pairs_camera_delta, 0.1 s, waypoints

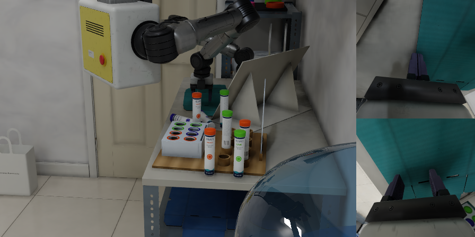R 103 -92 2139, 2 89 46, 99 3 -11, 60. L 289 -107 2206, 1 94 34, -99 -4 12, 0. Base. Camera 1528, 0 -94 -34

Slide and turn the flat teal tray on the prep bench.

R: position x=-23 y=-8 z=+18 rotation rx=+0.4 ry=+0.5 rz=+0.5 | L: position x=-6 y=-8 z=-2 rotation rx=+0.0 ry=-0.1 rz=+0.3 grip=+40 | base forward=+0 left=+0 turn_left=+0.0
